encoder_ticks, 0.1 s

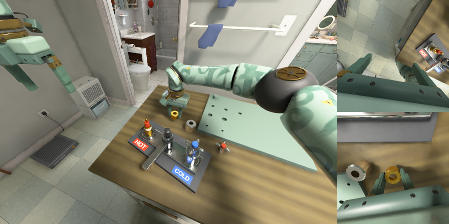R joints 109 -1 -110 59 -100 92 -134, 580 8 51, 0 0 -100, 30 95 0, 39. L joints 150 64 -115 103 164 -134 87, 436 369 272, 0 0 -100, 0 -100 0, 110. Torso joints 262. Base. Camera 181 7 441, 73 6 -69, 8 -100 0
3288,2040,795,2717,911,3098,527,39,3756,2782,743,3215,3911,526,3032,110,262,0,0,2048

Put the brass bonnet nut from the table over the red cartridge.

3339,2031,808,2750,925,3136,499,0,3756,2783,743,3216,3911,525,3032,110,262,0,0,2048
